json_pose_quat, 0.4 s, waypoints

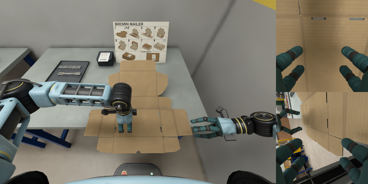R 296 -261 950, 8 88 -47, -5 -46 -88, 62, tips 19 -39 131, 19 39 131, -19 39 131, -19 -38 131. L 336 53 928, 0 0 -100, 100 1 0, 61, tips 18 39 131, 19 -39 131, -19 -39 131, -19 39 131. Base. Head 0 52. Camera 135 -1 1432, 61 0 -79, 0 -100 0
{"right": {"position": [0.296, -0.261, 0.950], "rotation": [0.516, -0.855, 0.040, -0.020], "gripper": 0.062, "thumb": [0.019, -0.039, 0.131], "index": [0.019, 0.039, 0.131], "middle": [-0.019, 0.039, 0.131], "ring": [-0.019, -0.038, 0.131]}, "left": {"position": [0.336, 0.053, 0.928], "rotation": [0.000, 0.703, 0.711, 0.001], "gripper": 0.061, "thumb": [0.018, 0.039, 0.131], "index": [0.019, -0.039, 0.131], "middle": [-0.019, -0.039, 0.131], "ring": [-0.019, 0.039, 0.131]}, "base": [0.000, 0.000, 0.000], "head": [-0.001, 0.909]}

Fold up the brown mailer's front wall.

{"right": {"position": [0.293, -0.262, 0.950], "rotation": [0.519, -0.854, 0.039, -0.021], "thumb": [0.019, -0.040, 0.131], "index": [0.019, 0.039, 0.130], "middle": [-0.019, 0.040, 0.131], "ring": [-0.019, -0.039, 0.131]}, "left": {"position": [0.332, 0.053, 0.929], "rotation": [-0.002, 0.703, 0.711, 0.000], "gripper": 0.062, "thumb": [0.019, 0.039, 0.132], "ring": [-0.019, 0.040, 0.131]}, "base": [-0.089, -0.007, 0.008]}
